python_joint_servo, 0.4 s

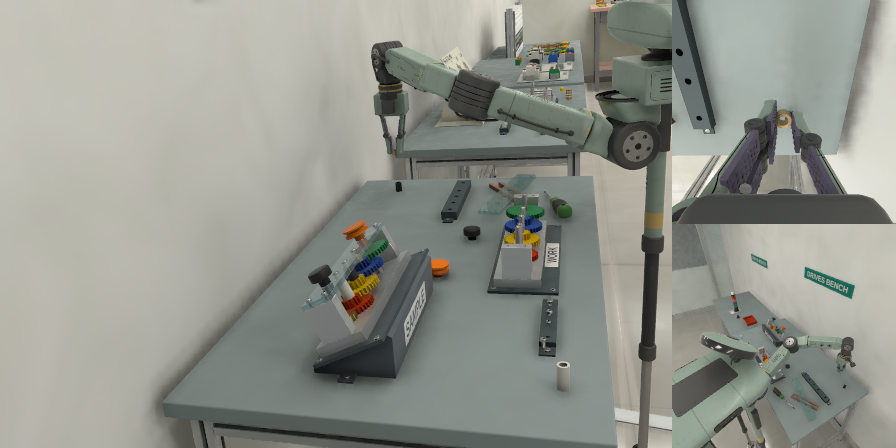R joints -6 113 87 71 70 100 40, 731 -309 142, 1 0 -100, 96 -28 1, 16. Torso joints 603. Base. Camera 793 1551 568, 6 -95 -32, -99 -3 -11
arm.servo_j([-0.112, 1.970, 1.521, 1.234, 1.216, 1.740, 0.693])
arm.gripper.move(0.016)
torso.move(0.603)
base.move(0.000, 0.000, 0.000)

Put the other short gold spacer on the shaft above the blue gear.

arm.servo_j([-0.432, 1.993, 1.399, 1.592, 1.142, 1.721, 0.625])
arm.gripper.move(0.009)
